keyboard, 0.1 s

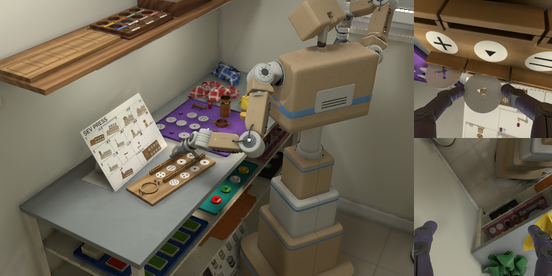R 702 1007 2355, 0 100 0, -92 0 -39, 126, tips 0 -74 146, 0 74 147. L -148 1221 1833, -45 64 62, -63 26 -73, 51, tips 0 34 146, 0 -34 146. Base. Camera 1285, 0 53 85, 100 0 0

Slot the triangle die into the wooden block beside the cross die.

L> f1 i1 j1 x15
